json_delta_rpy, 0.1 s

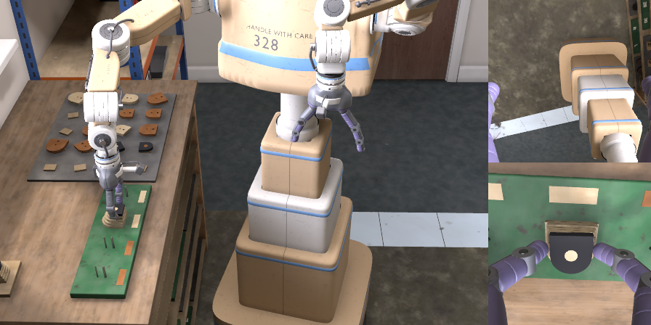R 476 -361 865, 0 0 -100, 97 25 0, 40, tips 0 -28 146, 0 29 147. L 412 161 1123, 0 0 -100, 0 -100 0, 126, tips 0 75 146, 0 -74 147. Base. Camera 1635 372 2022, -75 -25 -61, -29 96 -3

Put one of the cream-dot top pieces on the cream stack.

{"right": {"position": {"x": 0.4, "y": -1.6, "z": 3.6}, "grip": 0.24, "thumb": {"thumb_x": 0.0, "thumb_y": 2.9, "thumb_z": 0.0}, "index": {"index_x": 0.0, "index_y": -3.1, "index_z": 0.0}}}
